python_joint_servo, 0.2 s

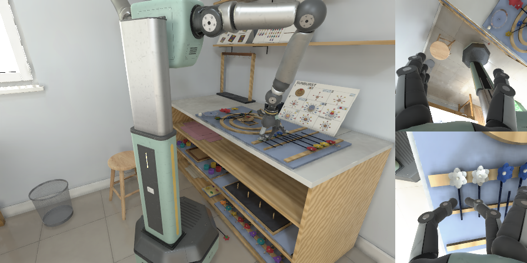R joints 12 94 -76 116 -16 -18 126, 255 -461 854, 19 7 -98, 86 -48 14, 14, tips 0 -16 145, 23 101 131, 0 15 147, -23 100 131. L joints 161 52 -139 121 -84 39 -127, 410 328 1315, 0 0 -100, 0 -100 0, 126, tips 0 76 145, 23 -74 147, 0 -74 147, -23 -74 147. Torso joints 889. Base. Camera -782 -694 1308, 77 50 -38, 54 -84 -2
right.servo_j([0.213, 1.635, -1.327, 2.032, -0.274, -0.315, 2.197])
right.gripper.move(0.014)
right.move_thumb(0.000, -0.016, 0.145)
right.move_index(0.023, 0.101, 0.131)
right.move_middle(0.000, 0.015, 0.147)
right.move_ring(-0.023, 0.100, 0.131)
left.servo_j([2.813, 0.908, -2.422, 2.113, -1.459, 0.678, -2.211])
left.gripper.move(0.126)
left.move_thumb(0.000, 0.076, 0.145)
left.move_index(0.023, -0.074, 0.147)
left.move_middle(0.000, -0.074, 0.147)
left.move_ring(-0.023, -0.074, 0.147)
torso.move(0.889)
base.move(0.000, 0.000, 0.000)

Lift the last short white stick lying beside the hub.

right.servo_j([0.281, 1.611, -1.235, 2.113, -0.502, -0.405, 2.239])
right.move_thumb(0.000, -0.017, 0.145)
right.move_index(0.023, 0.102, 0.130)
right.move_middle(0.000, 0.014, 0.147)
right.move_ring(-0.023, 0.102, 0.129)
left.servo_j([2.811, 0.907, -2.422, 2.111, -1.459, 0.678, -2.213])
